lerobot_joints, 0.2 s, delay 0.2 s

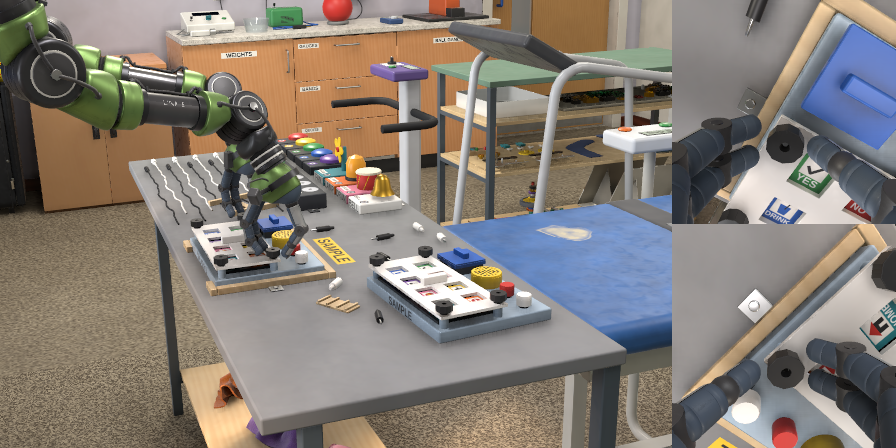R joints -17 14 63 -32 -60 -113, 550 -118 865, -8 6 -100, -78 61 10, 31, tips 0 -25 145, 12 23 147, -12 24 147. L joints -7 14 63 33 -62 109, 549 118 864, -4 9 -100, 40 -91 -10, 31, tips 0 25 146, 12 -24 147, -12 -24 146. Torso joints 823. Base. Camera 196 -1605 1387, 29 91 -30, 95 -31 -3
{"right_j1.pos": -17.1, "right_j2.pos": 13.5, "right_j3.pos": 63.4, "right_j4.pos": -32.4, "right_j5.pos": -59.8, "right_j6.pos": -112.6, "right_grip.pos": 25, "right_thumb_x.pos": 0.0, "right_thumb_y.pos": -24.8, "right_thumb_z.pos": 145.2, "right_index_x.pos": 11.5, "right_index_y.pos": 23.5, "right_index_z.pos": 146.7, "right_middle_x.pos": -11.5, "right_middle_y.pos": 23.5, "right_middle_z.pos": 146.5, "left_j1.pos": -7.4, "left_j2.pos": 13.9, "left_j3.pos": 62.7, "left_j4.pos": 33.3, "left_j5.pos": -61.6, "left_j6.pos": 109.0, "left_grip.pos": 25, "left_thumb_x.pos": 0.0, "left_thumb_y.pos": 24.5, "left_thumb_z.pos": 145.5, "left_index_x.pos": 11.5, "left_index_y.pos": -23.7, "left_index_z.pos": 146.7, "left_middle_x.pos": -11.5, "left_middle_y.pos": -23.9, "left_middle_z.pos": 146.5, "t1.pos": 823.3, "forward.pos": 0.0, "left.pos": 0.0, "turn_left.pos": 0.0}

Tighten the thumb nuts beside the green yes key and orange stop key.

{"right_j1.pos": -13.5, "right_j2.pos": 10.1, "right_j3.pos": 67.5, "right_j4.pos": -9.4, "right_j5.pos": -43.1, "right_j6.pos": -163.4, "right_grip.pos": 25, "right_thumb_x.pos": 0.0, "right_thumb_y.pos": -24.6, "right_thumb_z.pos": 145.1, "right_index_x.pos": 11.5, "right_index_y.pos": 23.4, "right_index_z.pos": 146.8, "right_middle_x.pos": -11.5, "right_middle_y.pos": 23.2, "right_middle_z.pos": 146.4, "left_j1.pos": -8.5, "left_j2.pos": 11.8, "left_j3.pos": 65.4, "left_j4.pos": 28.3, "left_j5.pos": -52.7, "left_j6.pos": 126.2, "left_grip.pos": 25, "left_thumb_x.pos": 0.0, "left_thumb_y.pos": 25.0, "left_thumb_z.pos": 145.4, "left_index_x.pos": 11.5, "left_index_y.pos": -23.2, "left_index_z.pos": 146.7, "left_middle_x.pos": -11.5, "left_middle_y.pos": -24.6, "left_middle_z.pos": 146.4, "t1.pos": 823.4, "forward.pos": 0.0, "left.pos": 0.0, "turn_left.pos": 0.0}
